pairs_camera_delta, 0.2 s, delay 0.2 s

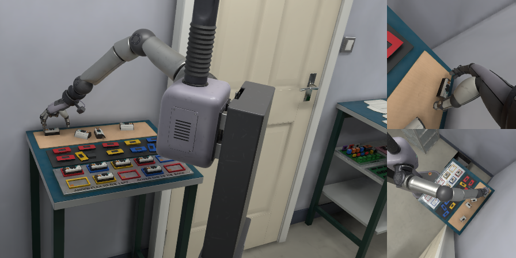R -519 -15 1605, -16 80 58, -98 -3 -22, 70, tips 13 -2 104, 20 81 105, 5 80 105, -8 34 55. Base. Camera 1626, 13 -90 -41

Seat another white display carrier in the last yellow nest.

position x=-29 y=-4 z=+22 rotation rx=+3.2 ry=-15.4 rz=-5.8 grip=+1 thumb thumb_x=+0 thumb_y=+0 thumb_z=+0 index index_x=+0 index_y=+0 index_z=+0 middle middle_x=+0 middle_y=+0 middle_z=+0 ring ring_x=+0 ring_y=+0 ring_z=-1 | base forward=+0 left=+0 turn_left=+0.0
